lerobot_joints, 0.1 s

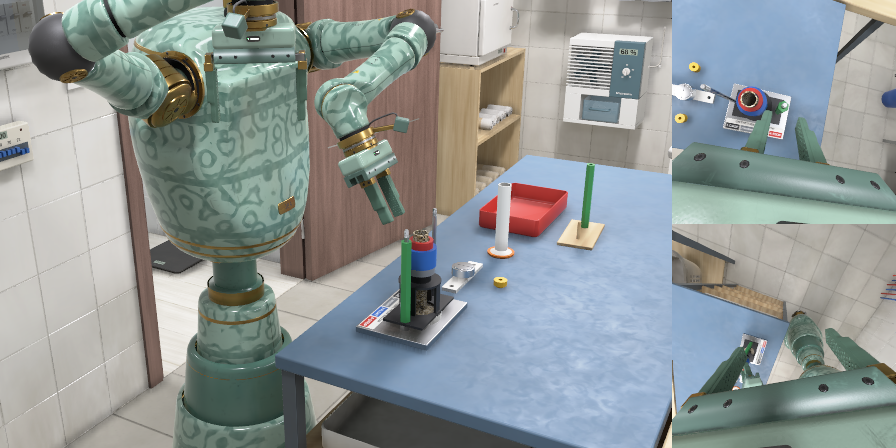R joints 152 65 -118 101 -119 143 -144, 370 -384 471, 0 0 -100, -84 -54 0, 110. L joints 106 -7 -106 93 101 -93 132, 441 -105 237, 48 0 -88, 1 -100 0, 34. Torso joints 421. Base. Camera 1056 -1315 753, -48 80 -37, 86 51 -2
{"right_j1.pos": 151.5, "right_j2.pos": 65.0, "right_j3.pos": -118.1, "right_j4.pos": 100.7, "right_j5.pos": -119.1, "right_j6.pos": 143.4, "right_j7.pos": -144.2, "right_grip.pos": 100, "left_j1.pos": 106.5, "left_j2.pos": -7.4, "left_j3.pos": -105.8, "left_j4.pos": 92.6, "left_j5.pos": 100.8, "left_j6.pos": -92.6, "left_j7.pos": 132.2, "left_grip.pos": 31, "t1.pos": 420.6, "forward.pos": 0.0, "left.pos": 0.0, "turn_left.pos": 0.0}

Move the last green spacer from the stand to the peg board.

{"right_j1.pos": 151.4, "right_j2.pos": 64.9, "right_j3.pos": -118.0, "right_j4.pos": 100.6, "right_j5.pos": -119.1, "right_j6.pos": 143.3, "right_j7.pos": -144.2, "right_grip.pos": 100, "left_j1.pos": 104.8, "left_j2.pos": -7.3, "left_j3.pos": -106.5, "left_j4.pos": 91.4, "left_j5.pos": 99.0, "left_j6.pos": -91.7, "left_j7.pos": 131.1, "left_grip.pos": 31, "t1.pos": 420.6, "forward.pos": 0.1, "left.pos": 0.0, "turn_left.pos": 0.0}
